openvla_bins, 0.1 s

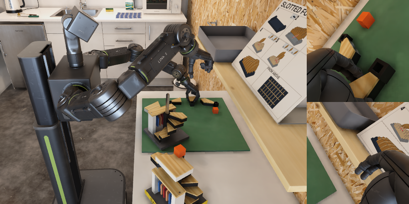R 172 -110 902, 11 81 58, 87 -36 34, 60, tips 12 3 104, 19 76 105, 5 75 105, -8 33 55, -18 33 50. L 241 -15 1512, -1 85 53, -97 -13 19, 27, tips 13 -17 105, 19 -55 105, 5 -58 105, -8 -33 51, -18 -33 46. Base. Camera 1561, 1 -85 -53

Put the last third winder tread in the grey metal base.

128 128 128 128 128 128 191 128 128 128 128 128 128 128 128 128 128 128 128 128 128 128 128 128 128 128 128 128 37 128 128 128 128 128 128 128 128 128 128 128 128 128 128 128 128 128 128
